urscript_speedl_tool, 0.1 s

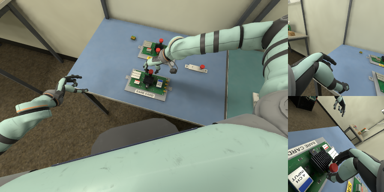R 50 546 372, 1 100 0, -98 1 21, 31, tips 13 17 105, 20 61 105, 5 61 105. L -267 478 259, 65 65 40, 53 0 -85, 42, tips 13 -2 104, 13 -77 105, 5 -36 62. Base. Head -14 63. Camera 609, 2 92 39, 100 -2 0

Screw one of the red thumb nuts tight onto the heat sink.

speedl(in_tool([0.000, 0.000, 0.000, -0.02, -0.02, -1.44]), a=5) # right
rq_move(158) # right
set_thumb([0.000, 0.000, 0.000]) # right
set_index([0.000, 0.000, 0.000]) # right
set_middle([0.000, 0.000, 0.000]) # right
speedl(in_tool([0.000, 0.000, 0.000, 0.00, 0.00, 0.00]), a=5) # left
rq_move(122) # left
set_thumb([0.000, 0.000, 0.000]) # left
set_index([0.000, 0.000, 0.000]) # left
set_middle([0.000, 0.000, 0.000]) # left
set_base([0.000, 0.000, 0.00])
set_head([0.00, 0.00])
